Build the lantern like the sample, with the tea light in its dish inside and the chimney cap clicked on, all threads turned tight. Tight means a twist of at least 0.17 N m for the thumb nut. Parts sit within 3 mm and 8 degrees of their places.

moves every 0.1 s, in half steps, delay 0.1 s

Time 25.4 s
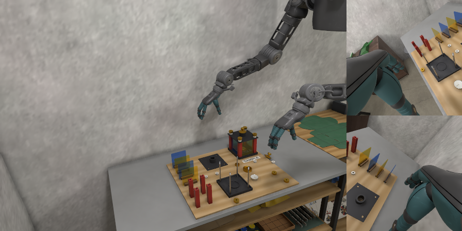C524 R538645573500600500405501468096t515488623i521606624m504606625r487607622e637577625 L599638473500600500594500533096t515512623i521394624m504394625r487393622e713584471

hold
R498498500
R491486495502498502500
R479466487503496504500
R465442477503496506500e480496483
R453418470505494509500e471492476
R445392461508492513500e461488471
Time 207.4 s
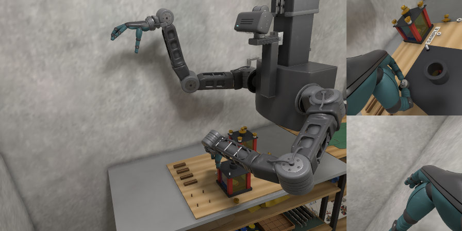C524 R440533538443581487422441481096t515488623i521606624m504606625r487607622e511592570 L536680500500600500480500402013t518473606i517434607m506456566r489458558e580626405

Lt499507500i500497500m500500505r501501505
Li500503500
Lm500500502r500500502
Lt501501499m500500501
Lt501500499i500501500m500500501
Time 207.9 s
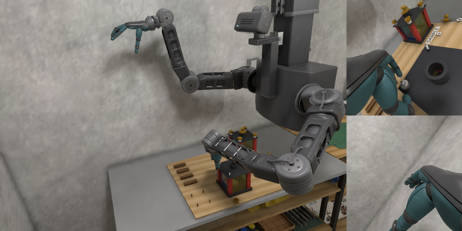C524 R440533538443581487422441481096t515488623i521606624m504606625r487607622e511592570 L536680500500600500480500402027t516483607i516426607m506456573r490460566e580626405

Lt502500499
Lt502499499
hold
Lt501499499
hold
Lt501499500
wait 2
Lt500499500
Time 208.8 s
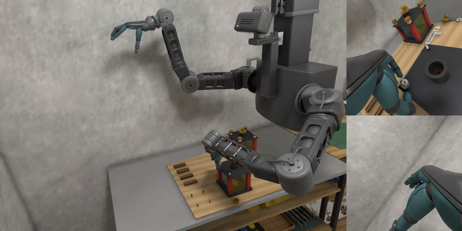C524 R440533538443581487422441481096t515488623i521606624m504606625r487607622e511592570 L536680500500600500480500402024t518480606i517427607m506456574r490460566e580626405

hold
Lt499499500
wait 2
L500488500
L500474500t499500501
L500460502500502500500
L499454506500504500500
L500460516500512500500t500499500
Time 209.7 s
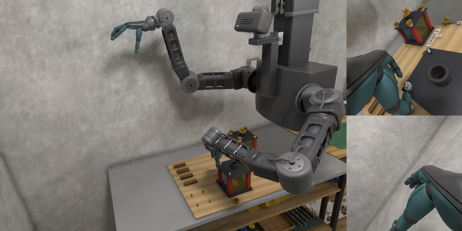C524 R440533538443581487422441481096t515488623i521606624m504606625r487607622e511592570 L536676500500600500480500402022t517479606i517427607m506456574r490460566e579625405

L501472524500520500500
L500494534500528500500t500496499i501503499m500500499r500500499
L499514540500534500500t499500500i500500501m500500501r499500500
L501526542500536500500t500498500i500502500m500500499r500500499
L501530542500538500500t500501500i500500501m500500501r500500501
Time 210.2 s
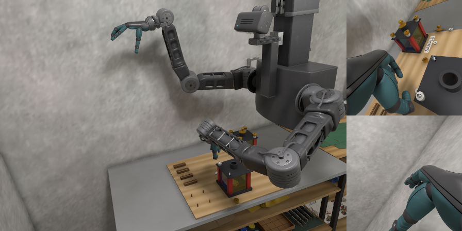C524 R440533538443581487422441481096t515488623i521606624m504606625r487607622e511592570 L536671507500600500461500408019t517477606i517429607m506456574r490460565e572624412

L499536538500538500500t500498499i500503499m500500499r501500500e467508556
L500546534500538502500t500501500i500501500m500500501r500500501
L499558524500536502500t500498500i500503499m500500499r500500499
L502570516500536500500t500501500i500500501m500500501r499500500
L501572508500532500500t500498500i500502500m500500499
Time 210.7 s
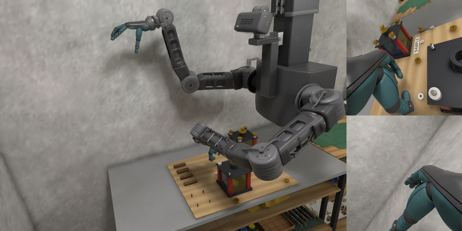C524 R440533538443581487422441481096t515488623i521606624m504606625r487607622e511592570 L535682516500600500432500427018t517477606i517431607m506456574r490460566e564628427

L500568502500528500500t500499500i500499500m500500501r500500501
L500550498500520500500
L500534500500512502500i500499500
L500516500498506502500t500501500
hold
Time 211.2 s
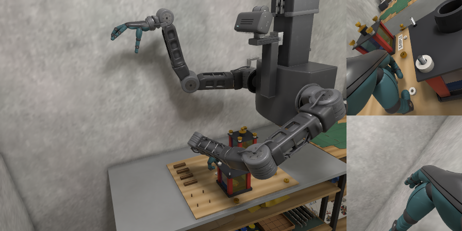C524 R440533538443581487422441481096t515488623i521606624m504606625r487607622e511592570 L536697517500600500418500443017t517475606i517431607m506456575r490460566e563634435

L500500500500500500500
hold
hold
L498508500
L498518500
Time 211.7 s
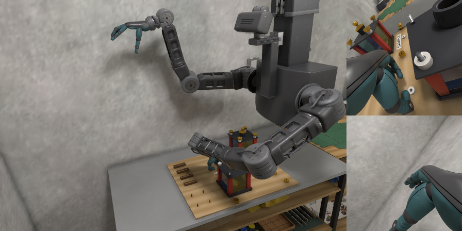C524 R440533538443581487422441481096t515488623i521606624m504606625r487607622e511592570 L536698517500600500417500444018t517476606i517430607m506456575r490460566e563634436

L500530502e501506508
L500540502e502510512
L498540502e502512512
L498532500
L500522500
